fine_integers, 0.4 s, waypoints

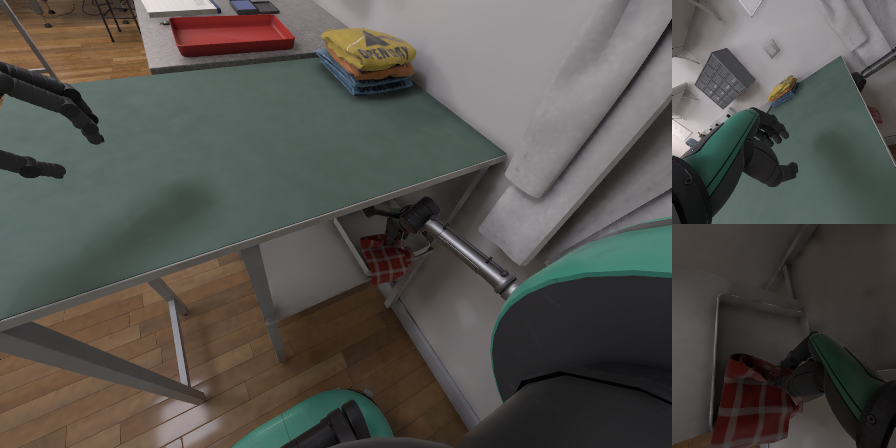R 454 -429 604, -9 5 -99, 82 -57 -10, 1, tips 14 36 126, 20 52 126, 4 53 126, -12 47 121, -27 49 110. L 514 95 1003, 16 -41 -90, -32 84 -44, 40, tips 15 -19 124, 21 -74 125, 4 -74 125, -13 -75 121, -28 -76 110. Base. Head -28 42. Camera 158 -39 1222, 51 -35 -79, -46 -88 9
45400,-42932,60442,-27050,-14109,809,135,1377,3610,12568,1970,5156,12588,433,5333,12582,-1187,4696,12103,-2720,4910,10966,51449,9476,100317,-5485,29313,-6735,4012,1451,-1897,12392,2089,-7394,12494,391,-7426,12518,-1272,-7471,12116,-2752,-7632,10963,0,0,0,-4869,7325

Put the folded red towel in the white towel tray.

50490,-45408,58743,-26156,-14713,1213,0,1872,7043,11059,1943,3325,11821,475,4394,12128,-1158,4540,12027,-2715,4908,10966,51439,9485,100323,-5485,29311,-6737,4026,1463,-1885,12393,2086,-7399,12491,394,-7432,12514,-1269,-7477,12112,-2752,-7649,10962,10,0,0,-4864,7326
